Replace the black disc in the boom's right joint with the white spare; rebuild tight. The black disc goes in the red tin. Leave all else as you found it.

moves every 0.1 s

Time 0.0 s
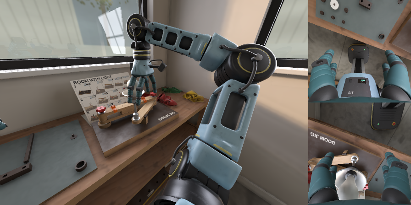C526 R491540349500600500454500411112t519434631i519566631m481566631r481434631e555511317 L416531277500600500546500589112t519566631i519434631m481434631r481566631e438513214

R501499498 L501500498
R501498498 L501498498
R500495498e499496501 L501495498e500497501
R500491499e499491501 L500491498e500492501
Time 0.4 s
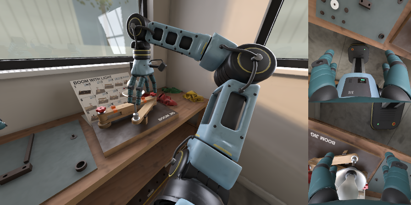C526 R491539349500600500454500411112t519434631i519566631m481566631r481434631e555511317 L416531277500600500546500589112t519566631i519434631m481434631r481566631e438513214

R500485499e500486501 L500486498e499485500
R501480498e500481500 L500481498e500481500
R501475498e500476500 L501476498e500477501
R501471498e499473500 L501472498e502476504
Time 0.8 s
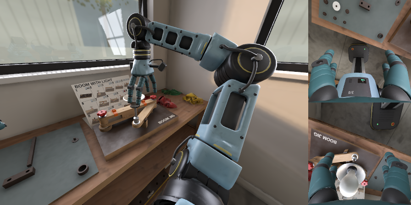C526 R491539349500600500454500411112t519434631i519566631m481566631r481434631e555512317 L416531277500600500546500589112t519566631i519434631m481434631r481566631e438514214

R500467499e497472500 L501467499e508474507
R500468499e498471500 L500468499e506473506
R500469499e498471500 L501469499e504472504
R501470498e499471500 L501470498e503472502
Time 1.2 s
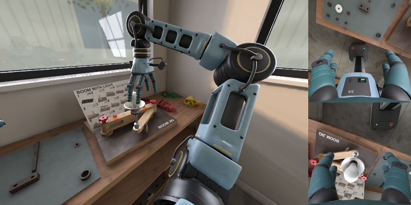C526 R491538349500600500454500411112t519434631i519566631m481566631r481434631e555512316 L416530277500600500546500589112t519566631i519434631m481434631r481566631e440514216

R500470498e499472500 L501470498e502472502
R501470498e499472500 L501471498e501472501
R501471499e499472500 L501471498e500473501
R501473499e500473500 L500473498e498474500
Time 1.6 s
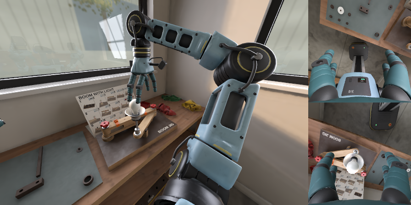C526 R491538349500600500454500411112t519434631i519566631m481566631r481434631e555511316 L416529277500600500546500589112t519566631i519434631m481434631r481566631e440514216

R500472499e499473500 L500472498e500474501
R500471498e499473500 L500472498e501474502
R500471498e499473501 L501472498e500474501
R501471498e499473500 L501472498e501473501
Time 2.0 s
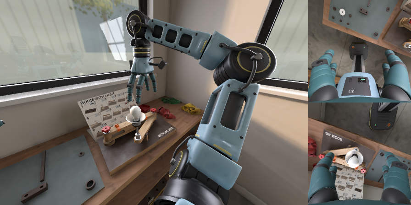C526 R491538349500600500454500411112t519434631i519566631m481566631r481434631e555511316 L416529277500600500546500589112t519566631i519434631m481434631r481566631e440514216

R501473498e500473500 L501473498e499474501
R501472498e499473500 L501472498e500474502
R500473498e500473501 L501473498e499474501
R500472499e499473501 L501472498e499474501
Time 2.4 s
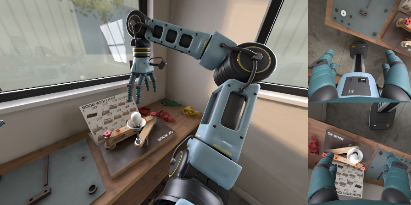C526 R491538349500600500454500411112t519434631i519566631m481566631r481434631e555511316 L416529277500600500546500589112t519566631i519434631m481434631r481566631e440514216

R500472499e499473501 L500472498e499474501
R501472498e500472500 L500472498e499474501
R501471498e499472500 L501471498e501473502
R501471498e500472500 L501472498e499473501
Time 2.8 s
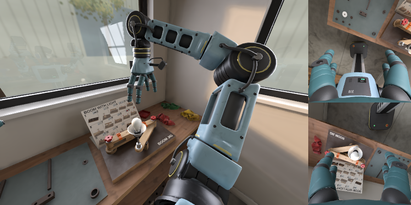C526 R491538349500600500454500411112t519434631i519566631m481566631r481434631e555512316 L416529277500600500546500589112t519566631i519434631m481434631r481566631e440514216

R501470498e499472500 L501471498e501473501
R501471498e499472501 L501472498e499473501
R500472498e499472501 L501472498e499473501
R500471498e499472501 L501471498e500473501
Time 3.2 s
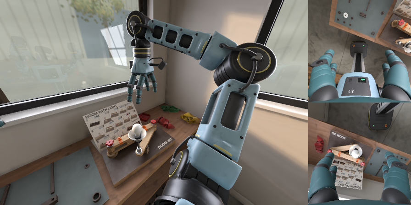C526 R491538349500600500454500411112t519434631i519566631m481566631r481434631e555512316 L416530277500600500546500589112t519566631i519434631m481434631r481566631e440514215

R500471498e499472501 L500472498e499473501
R501474498e500473501 L500474498e495474498
R501478498e502475501 L501479498e492474494
R501483498e501481501 L501484498e494479495
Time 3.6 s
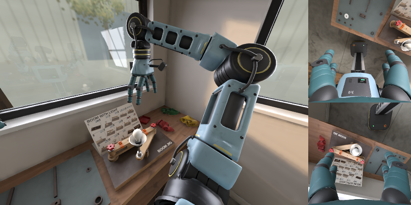C526 R491539349500600500454500411112t519434631i519566631m481566631r481434631e555512316 L416531277500600500546500589112t519566631i519434631m481434631r481566631e439514215

R500488498e500487501 L501489497e498487498
hold
hold
R501498499
L501499498
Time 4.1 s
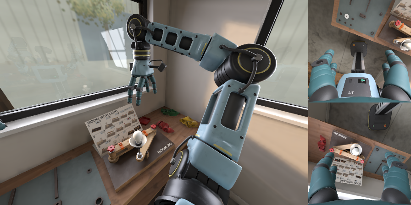C526 R491540349500600500454500411112t519434631i519566631m481566631r481434631e555511317 L416531277500600500546500589112t519566631i519434631m481434631r481566631e438513214

hold
hold
hold
B501499505
B505497518
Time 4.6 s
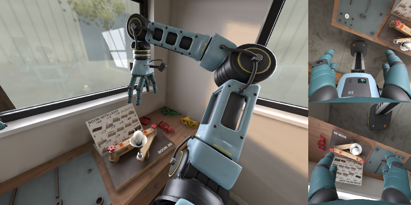C526 R491539349500600500454500411112t519434631i519566631m481566631r481434631e556511316 L416531277500600500546500589112t519566631i519434631m481434631r481566631e438513214

B510495534
B514492549
B517491559
B518490565
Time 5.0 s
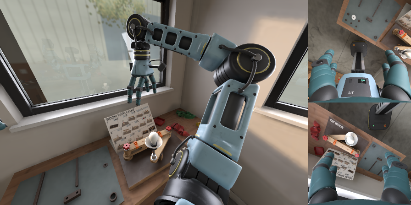C526 R490540349500600500454500411112t519434631i519566631m481566631r481434631e558511314 L416531277500600500546500589112t519566631i519434631m481434631r481566631e438513215

B518490565
B517491559
B514493549
B509495536
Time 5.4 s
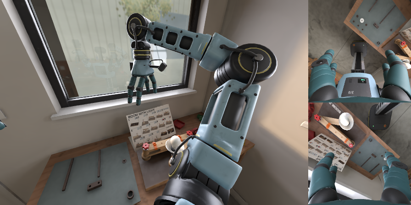C526 R491540348500600500454500411112t519434631i519566631m481566631r481434631e558511315 L416531277500600500546500589112t519566631i519434631m481434631r481566631e439513214

B505497519
hold
hold
hold
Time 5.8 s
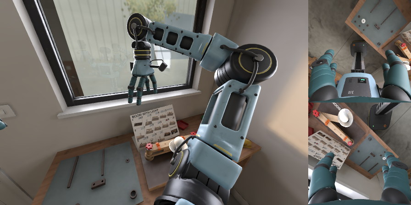C526 R491539349500600500454500411112t519434631i519566631m481566631r481434631e555511316 L416531277500600500546500589112t519566631i519434631m481434631r481566631e438513214

hold
hold
hold
R502501502500501501500
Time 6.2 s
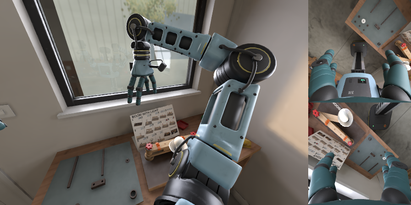C526 R491540349500600500454500411112t519434631i519566631m481566631r481434631e555511317 L416531277500600500546500589112t519566631i519434631m481434631r481566631e438513214

R506503511499504503500
R511509525497507506500e505507505
R518516541496511509500e508510507
R526526555495515511500e511515509
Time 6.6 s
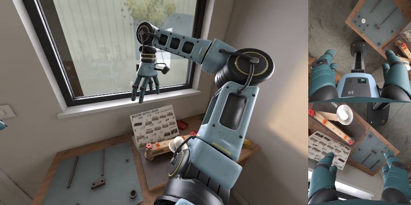C526 R494543359492600496447493416112t519434631i519566631m481566631r481434631e557513318 L416531277500600500546500589112t519566631i519434631m481434631r481566631e438513214

R536536567495519512500e514520511
R549549574496522512500e515524513
R563563577497525510500e516527514
R576576574498526506500e516530514
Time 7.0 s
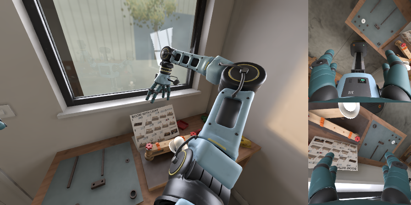C526 R510560384477597493429478433112t519434631i519566631m481566631r481434631e562521322 L416531277500600500546500589112t519566631i519434631m481434631r481566631e438513214

R587587566499526502500
R595595555500525497500
R600597540501522492500
R600593526501519488500
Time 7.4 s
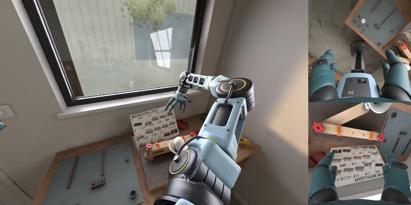C526 R541592402477597498413478455112t519434631i519566631m481566631r481434631e567532327 L416531277500600500546500589112t519566631i519434631m481434631r481566631e438513213

R596584513501515485500e506528509
R587572503501512484500e505525507
R575558497501508484500e504522506
R560543494500505486500e501516505
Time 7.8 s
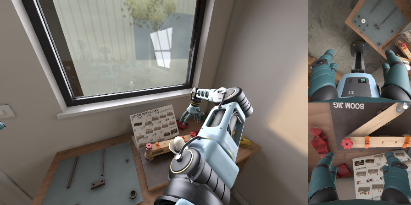C526 R569616404492600500406492467112t519434631i519566631m481566631r481434631e569541330 L415531277500600500546500589112t519566631i519434631m481434631r481566631e437513213

R542528494500503489500e500511504
R524515495
hold
R504501497
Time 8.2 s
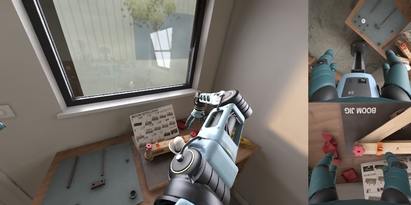C526 R578622403499600500405499469112t519434631i519566631m481566631r481434631e569544330 L415531277500600500546500589112t519566631i519434631m481434631r481566631e437513213

R502500498
hold
hold
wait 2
R500498497
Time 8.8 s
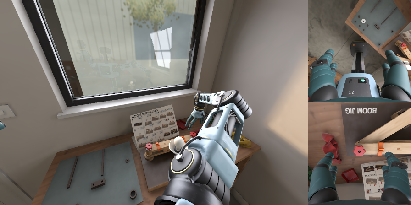C526 R578622403500600500405500469112t519434631i519566631m481566631r481434631e569544330 L415531277500600500546500589112t519566631i519434631m481434631r481566631e438513213

hold
hold
hold
hold
R500502498t500505500i500495500m500495500r500505500
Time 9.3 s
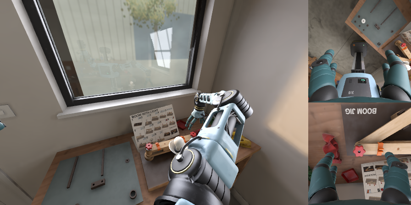C526 R578622403500600500405500469112t519434631i519566631m481566631r481434631e569543330 L415531277500600500546500589112t519566631i519434631m481434631r481566631e438513213

R500505499
R500508499t500505500
R500509500t500504500i500496500m500496500r500504500
R500510500t500505500i500496500m500496500r500504500
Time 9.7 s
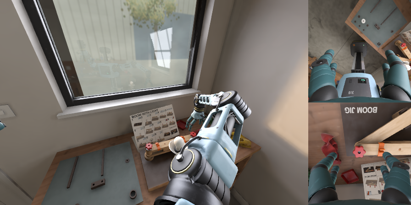C526 R578625403500600500405499469102t519441631i519560631m481560631r481440631e569545331 L415531277500600500546500589112t519566631i519434631m481434631r481566631e438513213

R501510500t500504500i500496500m500496500r500504500
R501510499501499499500t500504500i500496500m500496500r500504500
R501510499t500504500i500496500m500496500r500504500
R500510499t500504500i500496500m500496500r500504500
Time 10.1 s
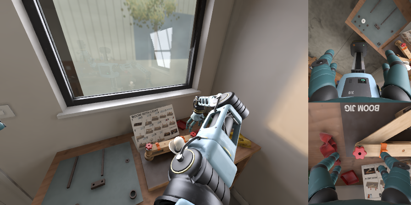C526 R578629404500600500405500468092t519447631i519555631m481555631r481445631e568546332 L415531277500600500546500589112t519566631i519434631m481434631r481566631e438513213

R500510499500500500500t500504500i500496500m500496500r500504500
R500511499t500504500i500496500m500496500r500504500
R501511499t500504500i500496500m500496500r500504500
R500511499t500504500i500496500m500496500r500504500
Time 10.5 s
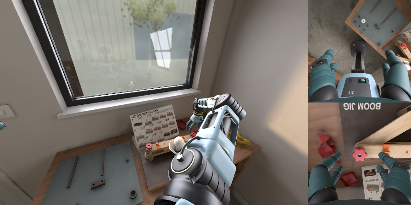C526 R578632404500600500405500468084t519451631i519551631m481551631r481449631e568548333 L415531277500600500546500589112t519566631i519434631m481434631r481566631e438513213

R500510499t500504500i500496500m500496500r500504500
R500510498t500504500i500496500m500496500r500504500
R500510498t500504500i500496500m500496500r500504500
R500511498t500504500i500496500m500496500r500504500
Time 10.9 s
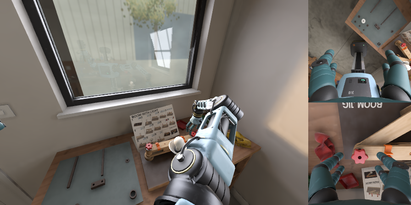C526 R578636404500600500405500468074t519456631i519546631m481546631r481454631e567550334 L415531277500600500546500589112t519566631i519434631m481434631r481566631e438513213

R500511499t500504500i500496500m500496500r500504500
R501510499t500505500i500496500m500496500r500504500
R501509499t500505500i500496500m500496500r500504500
R500508498t500505500i500496500m500496500r500504500
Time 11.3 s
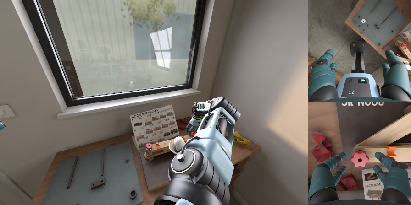C526 R578640404500600500405500468064t519462631i519542631m481542631r481458631e566552335 L415531277500600500546500589112t519566631i519434631m481434631r481566631e438513213

R500506498t500505500i500496500m500496500r500504500
R500505498t500505500i500495500m500495500r500505500
R500504498t500505500
R501504498t500505500i500495500m500495500r500505500
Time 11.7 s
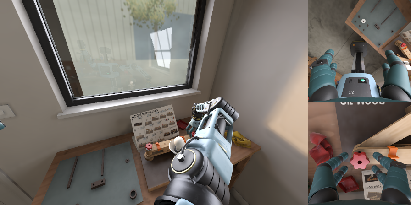C526 R578642404500600500405500468054t519468631i519537631m481537631r481463631e565553336 L415531277500600500546500589112t519566631i519434631m481434631r481566631e438513213

R501504498t500505500i500495500m500495500r500505500
Rt500505500i500495500m500495500r500505500
R500501499t500506500i500495500m500495500r500505500
Rt500506500i500495500m500495500r500505500
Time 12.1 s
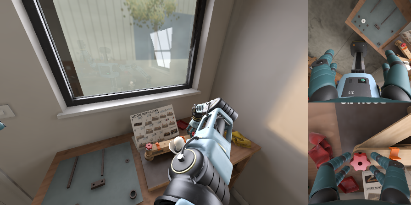C526 R578643404500600500405500468042t519474631i519532631m481532631r481468631e565554336 L415531277500600500546500589112t519566631i519434631m481434631r481566631e438513213

Rt500506500i500495500m500495500r500505500
R500499498t500506500i500495500m500494500r500506500
Rt500506500i500494500m500494500r500506500
Rt500501500i500494500m500494500r500506500
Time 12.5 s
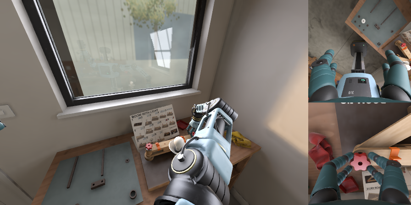C526 R578644404500600500405500468030t519480632i519526631m481526631r481474632e565554336 L415531277500600500546500589112t519566631i519434631m481434631r481566631e438513213

Ri500494500m500494500r500506500
Ri500494500m500494500r500506500
Ri500499500m500499500r500506500
Rt500502499i500498499m500497499r500502499
Rt500512496i500483494m500483494r500516494
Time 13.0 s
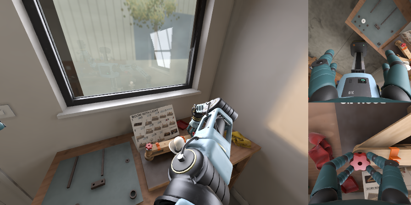C526 R578643404500600500405500468029t519479632i519523632m481523632r481479632e565554336 L415531277500600500546500589112t519566631i519434631m481434631r481566631e438513213

Rt500521491i500468485m500468485r500530485
R500499498500498500500t500527487i500460478m500460478r500538478
R500498498500489500500m500461478
R500498498500477500500
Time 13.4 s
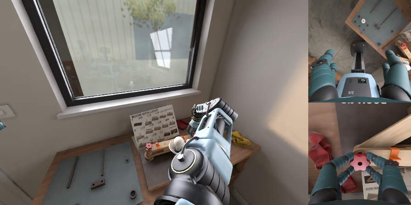C526 R578644404500600500406500465024t519481630i519521631m481521631r481481631e565554336 L415531277500600500546500589112t519566631i519434631m481434631r481566631e437513213

R500498498500460500500
R500498498500447500500
R500498498500438500500e503506498
R500498498500434500500
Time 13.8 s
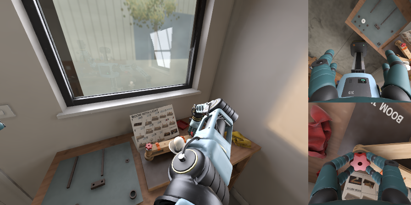C526 R578644404500600500438500422024t519481630i519521631m481521631r481481631e565555336 L415531277500600500546500589112t519566631i519434631m481434631r481566631e437513213

R500498498500433500500
R501498497500435500500
R501498497501444500500
R501499497501456500500
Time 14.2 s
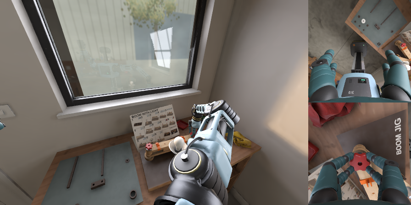C526 R578644404500600500508500400024t519481630i519521631m481521631r481481631e567556335 L415531277500600500546500589112t519566631i519434631m481434631r481566631e438513213

R501499498500472500500
hold
hold
hold
